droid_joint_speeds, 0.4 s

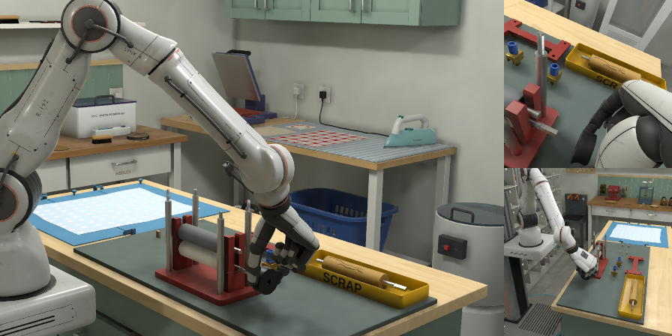R joints 39 22 113 34 45 -78, 531 -215 90, -16 27 -95, 98 -1 -17, 29, tips 22 32 176, 21 103 178, 9 62 91, -14 59 81, -31 59 73. Torso joints 578. Base. Camera -561 -1324 660, 67 71 -21, 73 -68 1

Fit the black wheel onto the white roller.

[-0.14, -0.07, 0.08, -0.01, -0.08, 0.17, 0.89, 0.000, 0.000, 0.000, 0.000, 0.000, 0.000, 0.000, 0.003, -0.003, 0.001, 0.004, -0.003, -0.001, 0.001, -0.002, 0.000, 0.000, 0.000, 0.000]
